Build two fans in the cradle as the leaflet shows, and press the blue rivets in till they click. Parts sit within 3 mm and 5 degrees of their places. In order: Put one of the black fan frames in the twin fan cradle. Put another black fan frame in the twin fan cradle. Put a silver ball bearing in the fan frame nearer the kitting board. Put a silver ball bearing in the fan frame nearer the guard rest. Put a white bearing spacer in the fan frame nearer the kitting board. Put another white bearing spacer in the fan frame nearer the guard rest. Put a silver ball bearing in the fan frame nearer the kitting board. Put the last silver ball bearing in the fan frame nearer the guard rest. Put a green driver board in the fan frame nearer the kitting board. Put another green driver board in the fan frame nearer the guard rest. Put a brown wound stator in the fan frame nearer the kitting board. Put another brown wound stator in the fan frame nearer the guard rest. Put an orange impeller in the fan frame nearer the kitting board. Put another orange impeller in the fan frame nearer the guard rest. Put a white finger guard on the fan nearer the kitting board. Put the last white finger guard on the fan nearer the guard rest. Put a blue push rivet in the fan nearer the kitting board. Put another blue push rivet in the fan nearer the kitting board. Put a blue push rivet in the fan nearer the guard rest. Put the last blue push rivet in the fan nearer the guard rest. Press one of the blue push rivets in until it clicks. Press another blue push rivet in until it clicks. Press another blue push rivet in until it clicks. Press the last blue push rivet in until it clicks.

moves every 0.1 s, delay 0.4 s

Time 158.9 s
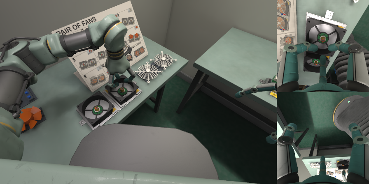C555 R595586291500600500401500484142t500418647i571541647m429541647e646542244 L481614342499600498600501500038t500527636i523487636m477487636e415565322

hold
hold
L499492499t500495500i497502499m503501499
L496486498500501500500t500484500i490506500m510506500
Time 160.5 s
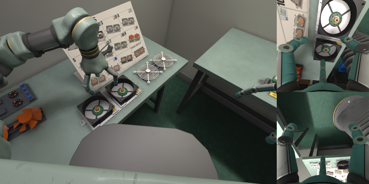C555 R595587291500600500401500484142t500418647i571541647m429541647e646542244 L457607334499600499600500495091t500558647i544475647m454474647e391560309

L438499490500503500500t500488500i495503500m505503500
L438499492500503500500t500488500i497502500m505503500
L438499495501503500500m502501499
L438499496500503500500t500489497i485509494m517510494
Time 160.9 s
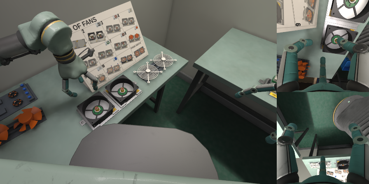C555 R595587291500600500401500484142t500418647i571541647m429541647e646542244 L439607329500600499600500492067t500548647i532482647m466480647e376557295

L438499498501503500500t500496500i499500500m502501500
L437498498500503500500t500488496i487507494m513508495
L438498499501503500500t500501501i507496502m494496502
L438498498500503501500t500502501
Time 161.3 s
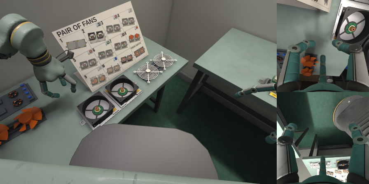C555 R596587291500600500401500484142t500418647i571541647m429541647e646542244 L421607327500600499599500488050t500535647i527484647m472484647e366554280

L438499498501503501500
L438499498500503501500m496498501
L438499498500503500500
L438499498500503500500
